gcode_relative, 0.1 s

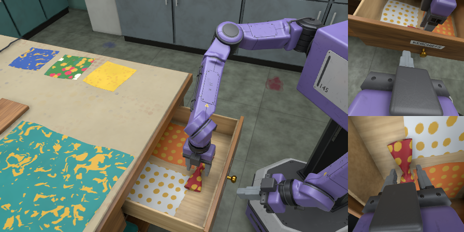R 568 -78 729, 0 0 -100, 71 -70 0, 54. L 505 84 778, 58 -58 -57, -71 -71 0, 0. Camera 816 384 1510, -24 -66 -71, -92 39 -4

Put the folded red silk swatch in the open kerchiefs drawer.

T1 G91 G1 X-0.5 Y-0.7 Z5.8 A0.0 B0.0 C0.4 S28.3
